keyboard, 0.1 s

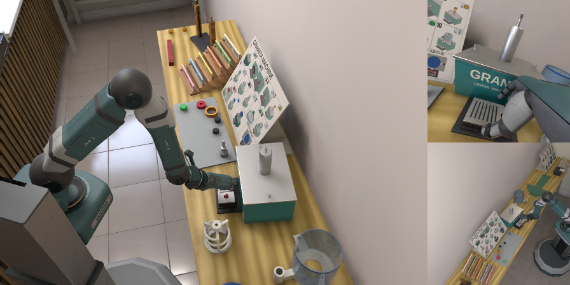R -24 1090 784, 13 92 38, 98 -6 -19, 43, tips 16 7 124, 15 87 126, 6 44 74. Base. Camera 1954, -4 74 67, 100 6 0

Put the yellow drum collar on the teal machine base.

> r20
